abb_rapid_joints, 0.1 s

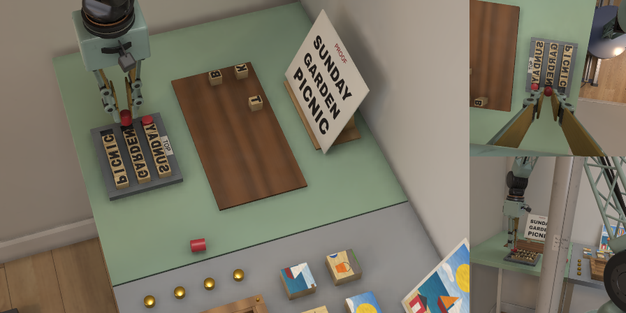R joints -45 32 112 0 36 136, 527 491 75, 0 0 -100, -100 2 0, 20. Torso joints 16. Camera 397 -495 1274, 20 55 -81, 94 -33 1
MoveAbsJ [-44.7,32.5,111.6,-0.2,35.9,135.7], vmax, fine, tool0;
g_MoveTo 20.5;
Set_torso [16.0];

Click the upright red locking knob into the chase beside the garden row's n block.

MoveAbsJ [-44.6,32.7,111.8,0.0,35.5,135.5], vmax, fine, tool0;
g_MoveTo 9.6;
